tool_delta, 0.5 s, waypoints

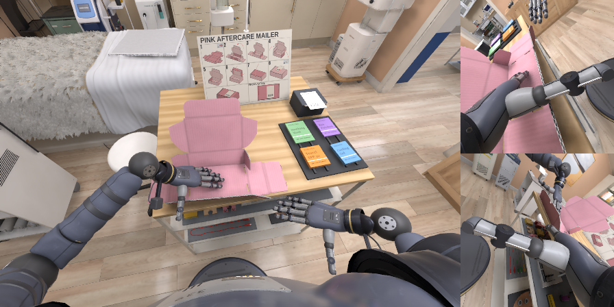R 232 611 156, -18 98 7, -92 -20 35, 96, tips 122 3 33, 27 144 97, 5 156 99, -18 147 95, -40 123 85. L -134 611 272, -7 100 -1, -96 -7 -28, 96, tips 122 -1 31, 27 -146 94, 4 -159 94, -18 -149 93, -39 -123 85. Base. Head -8 54. Camera 1481, 0 81 59, 100 0 0

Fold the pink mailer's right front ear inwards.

R498560516501500503500t500498499i500500500m500501499r500500500l500500500 L502503512490502501500t500500500i503496494m502509511r500502502l500500500 B500500500
